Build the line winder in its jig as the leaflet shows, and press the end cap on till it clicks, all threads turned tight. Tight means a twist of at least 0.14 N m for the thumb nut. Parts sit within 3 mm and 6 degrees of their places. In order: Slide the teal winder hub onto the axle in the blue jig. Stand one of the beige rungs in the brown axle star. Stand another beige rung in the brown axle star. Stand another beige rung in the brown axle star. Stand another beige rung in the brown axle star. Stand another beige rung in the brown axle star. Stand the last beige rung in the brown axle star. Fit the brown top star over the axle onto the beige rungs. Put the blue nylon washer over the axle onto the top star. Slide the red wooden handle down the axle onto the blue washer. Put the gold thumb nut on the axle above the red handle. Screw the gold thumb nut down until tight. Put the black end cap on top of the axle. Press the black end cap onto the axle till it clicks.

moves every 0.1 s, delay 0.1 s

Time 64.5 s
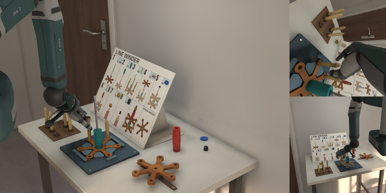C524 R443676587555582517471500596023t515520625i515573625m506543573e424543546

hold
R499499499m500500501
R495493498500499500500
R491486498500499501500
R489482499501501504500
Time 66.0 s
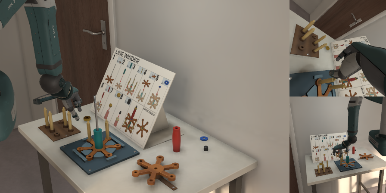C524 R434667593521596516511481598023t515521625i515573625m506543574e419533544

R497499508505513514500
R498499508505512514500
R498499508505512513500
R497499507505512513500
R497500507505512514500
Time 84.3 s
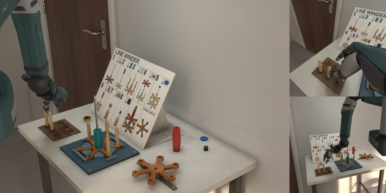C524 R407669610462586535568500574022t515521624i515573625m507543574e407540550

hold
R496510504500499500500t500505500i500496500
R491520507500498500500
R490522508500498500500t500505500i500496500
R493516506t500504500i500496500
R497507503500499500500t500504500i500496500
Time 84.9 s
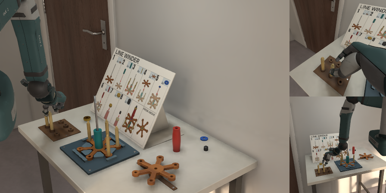C524 R404676613461586534566500575014t515526624i516568625m507543574e405547552

R499502500t500504500i500496500
Rt500504500i500495500
Rt500504500i500495500
Rt500504500i500495500
Rt499504500i500495500
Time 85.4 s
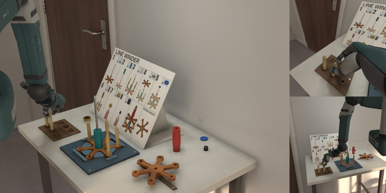C524 R403677613461586534565500576006t516532624i516562625m507543574e405548553

R500500500t499504500i500495500
Rt500505500i501495500
Rt500503499i500497499
Rt501507497i501493497m500500498
R500499500t501510496i502490496m500500497
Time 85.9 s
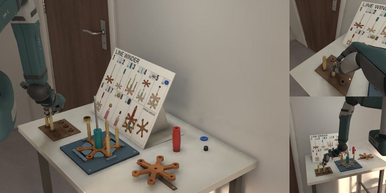C524 R403677613461586534566500576002t515534625i516558626m507543574e405548553

R500491500m500500497
R501482499t501511497m500500497
R504477494500501500500t501510497i501490497m500500497
R510478487500503500500m500500497
R520482474500505500500
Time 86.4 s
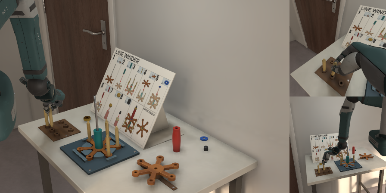C524 R405670612462586534566500575001t515535624i516558625m507544570e406540550

R528487462500507500500m500500497
R533491455500509500500
R535495453500510500500
R536499452500511500500m500500497
R536503452500512500500
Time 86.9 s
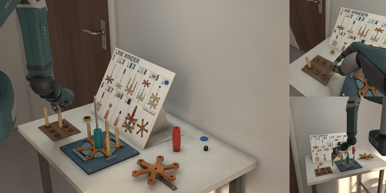C524 R420665592467586540576500565001t515535624i516558626m507544566e418533544

R536506453500512500500
R534510456499512500500m500501498
R526514467499510500500
R517516479500506500500
R508511490500503500500
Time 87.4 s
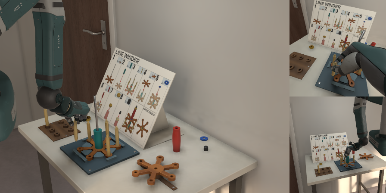C524 R437670572475586545588500548001t515535624i516558626m507545563e431539542

R503504496
hold
R501500499
R501500500
hold
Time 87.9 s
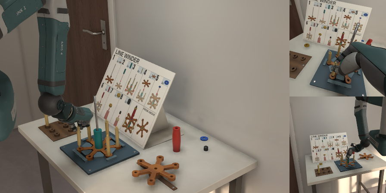C524 R438671571476586545588500547001t515535624i516558626m507545563e432540542

hold
R501500500
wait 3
R500504500
R500509500
R500511500
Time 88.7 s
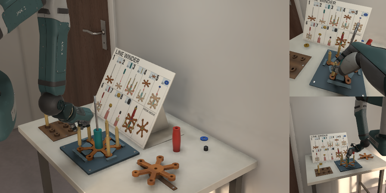C524 R438672571476586545588500547001t515535624i516558626m507545563e433542542

R500510500
R500506500
hold
hold
hold
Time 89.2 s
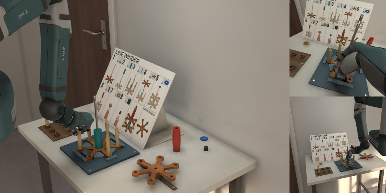C524 R438676571476586545588500547001t515535624i516558626m507545563e433545543

hold
Rt501507498i501492497
Rt500502499i500497499
Rt500499500i500501500
Rt500497500i500503500
Rt500496500i499505500
Rt500485500i499516500m500499505
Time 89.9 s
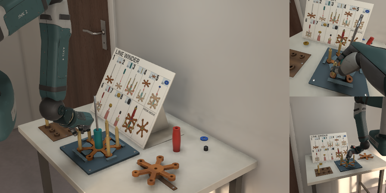C524 R438676571476586545588500547005t515532624i516560625m507545563e433545543

Rt500489500i499513500m500499504
Ri500508500m500499508
Rm499500506
Rm499500506
R501499499
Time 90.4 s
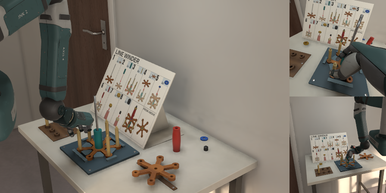C524 R438676571476586545588500547022t515521624i515573626m506544571e433545543

R502493496500501500500m500500502
R503486493500502500500
R504482492
R502482495
R495484506500498500500
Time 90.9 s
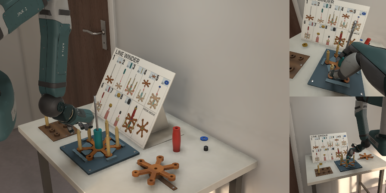C524 R439670569477586546589500545022t515521624i515573626m506543574e434539540

R486486518500495500500
R478489531500491500500
R473492540500489500500
R470495545500489500500
R469496546501489500500
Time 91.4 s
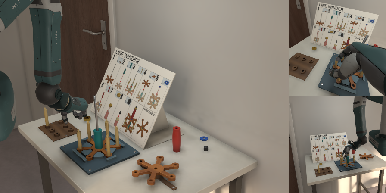C524 R430665581471586542583500556022t515521624i515573626m506543574e422533543

R469497545500490500500
R469499545500490500500
R468500545500491500500
R468503545500491500500
R469505543500492500500
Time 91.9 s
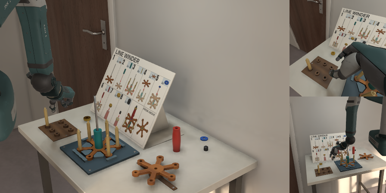C524 R412664606464586536570500571022t515521624i515573626m506543574e409534547

R471507540501493500500
R477509531501495500500
R483511520500496500500
R491507509
R497502503
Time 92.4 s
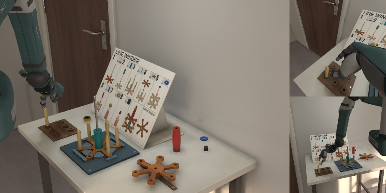C524 R401669619461586532564500577022t515521624i515573626m506543574e403541551

hold
hold
R495511503500499500500t500505500i500494500
R491521507500498500500
R491522507i500494500
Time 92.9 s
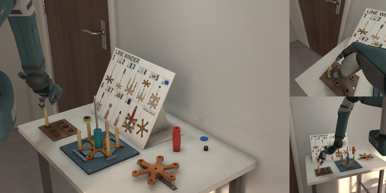C524 R399673621460586532563500578017t515524624i515569626m506543574e402546552

R494515505501499500500t500504500i500494500
R497508502i500494500
Rt500503500i500494500
Rt500504500i501493500
Rt500504500i501493500
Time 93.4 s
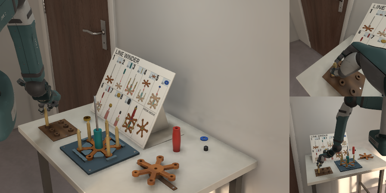C524 R397677622460586532562500579008t515529624i516560626m506543574e401550554

Rt500504500i501493500
Rt500504500i501493499
Rt500501500i500497499
Rt500505499i500494498m500500499
Rt500509497i501491496m500500497
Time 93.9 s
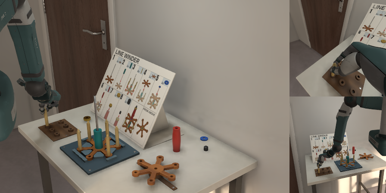C524 R397677622460586532562500579004t515531625i516555626m506544574e401550554

Rt501511497i502489496
Rm500500497
Rt501512497i502489497m500500497
R499500500m500500497
Rt501511497m500500497
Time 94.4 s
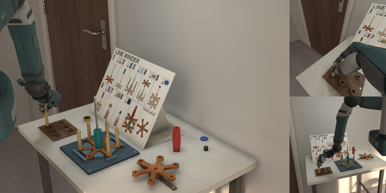C524 R397677622459586532562500579002t515532624i517555626m506544568e401550554

hold
Ri502488495m500500497
hold
Rm500500497
R500495499
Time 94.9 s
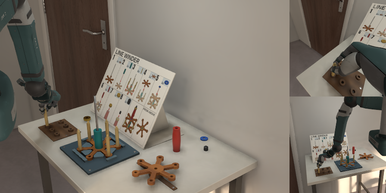C524 R397677622459586532562500579002t515532624i517554626m506544565e401550554

R500486499
R500480498t502511497i501489496m500501499
R501481493
R504482483499501500500
R509479469499502500500
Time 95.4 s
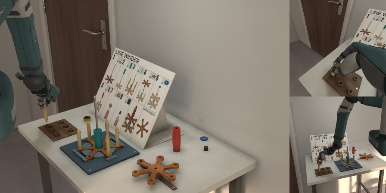C524 R398668618460586532562500578002t515532624i516554626m506545563e401542551

R513476458500504500500
R517477451500505500500
R519479450500506500500
R522480451500507500500
R525481451500508500500
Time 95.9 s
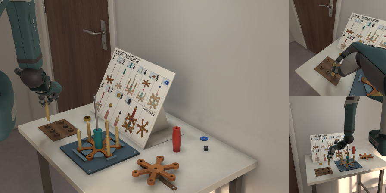C524 R407658596463586536569500572002t515532624i516554626m506545563e407527543

R528483451500509500500
R531486452500511500500
R534489454499512500500
R537493456499513500500
R540498458500514500500
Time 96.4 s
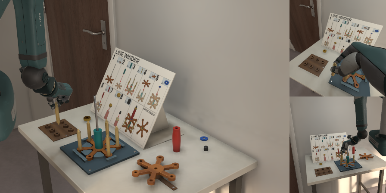C524 R424651573470586542582500558002t515532624i516554626m506545563e419519535

R542506461500515500500
R544516466500515500500
R541527473500514500500
R535539480500511500500
R524542488499507500500
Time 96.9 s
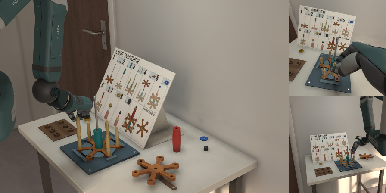C524 R444661559481585548593500536002t515532624i516554626m506545563e438531533

R513537494
R505524497500501499500
R502511498
hold
hold
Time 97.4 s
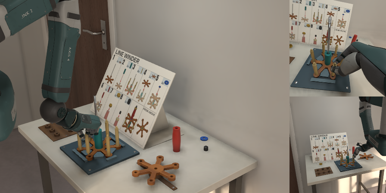C524 R448671557483586549594500534002t515532624i516554626m506545563e443542536

hold
R501504499
R501508499
R501511500
R501510500
R500506500
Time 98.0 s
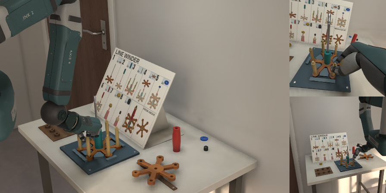C524 R448675557483586548594500534002t515532624i516554626m506545563e444546537

hold
hold
hold
Rt502506498i501495498
Rt500501500i500499500
Rt500498500i500502500
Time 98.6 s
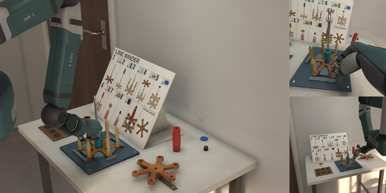C524 R448676557483586548594500534003t516532624i516555626m506545563e444547537

Rt500496500i500504500
Rt500490500i499514499m500500502
Rt500478500i499526499m500499505
Rt500479500i499525500m500499504
Rt500488500m500499507
